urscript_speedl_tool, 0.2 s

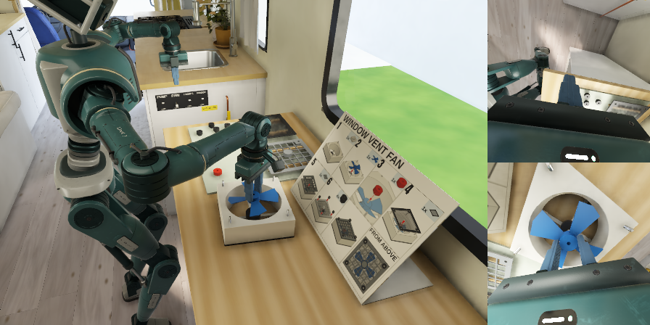R 28 590 718, 0 100 -1, -57 -1 -82, 33. L -285 509 1358, 0 100 0, 96 0 27, 0. Base. Camera 1543, 0 56 83, 100 0 0

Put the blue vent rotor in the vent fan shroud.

speedl(in_tool([0.000, 0.000, 0.022, 0.00, 0.00, 0.00]), a=5) # right
rq_move(203) # right
speedl(in_tool([0.000, 0.000, 0.000, 0.00, 0.00, 0.00]), a=5) # left
rq_move(255) # left
set_base([0.000, 0.000, 0.00])
